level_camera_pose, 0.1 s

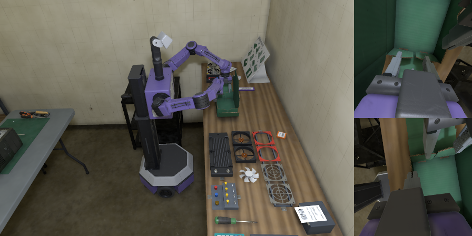R 219 1094 1629, 3 83 55, 100 0 -5, 2. L 300 1085 1683, 0 98 -17, -100 1 5, 58. Base. Camera 1964, -5 62 78, 100 8 0
R555773657503583555600500495002 L575771671500598483400501505058 B500500500

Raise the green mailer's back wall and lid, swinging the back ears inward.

R555775658503584554600500495026 L575773671499598483400500506058
